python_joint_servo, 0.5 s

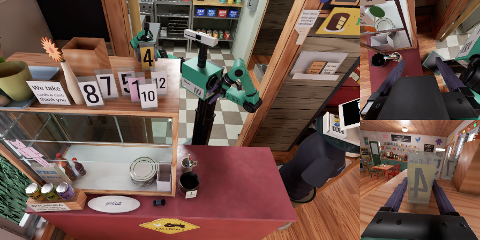R joints 118 -3 -37 20 -87 54 -31, 583 109 1704, 57 82 -2, 82 -57 0, 59. L joints 160 94 -90 123 143 -115 10, 274 269 1423, 27 -42 -86, -76 -65 8, 80. Torso joints 940. Camera 1026 749 2107, -51 -48 -71, -72 70 4
right.servo_j([2.068, -0.053, -0.650, 0.358, -1.513, 0.945, -0.536])
right.gripper.move(0.059)
left.servo_j([2.796, 1.632, -1.563, 2.145, 2.500, -2.009, 0.179])
left.gripper.move(0.080)
torso.move(0.940)

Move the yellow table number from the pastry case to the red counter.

right.servo_j([2.066, 0.048, -0.672, 0.531, -1.536, 1.002, -0.400])
right.gripper.move(0.049)
left.servo_j([2.797, 1.566, -1.547, 2.144, 2.506, -1.975, 0.236])
